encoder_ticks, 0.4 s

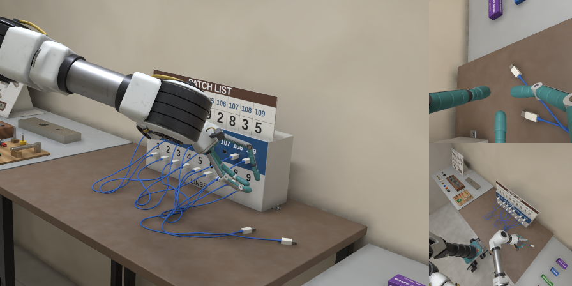R joints 66 71 -93 128 21 -89 -69, 560 -431 160, 54 -49 -69, -50 47 -73, 30, tips 0 -22 199, 18 11 200, -19 11 199. Torso joints 452. Base. Camera -512 -1253 646, 72 64 -28, 68 -73 7
2794,2852,987,3504,2290,1040,1261,30,0,-22,199,18,11,200,-19,11,199,452,0,0,2048

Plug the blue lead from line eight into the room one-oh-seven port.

2785,2831,986,3458,2295,1045,1276,30,0,-22,199,19,11,200,-19,11,199,452,0,0,2048
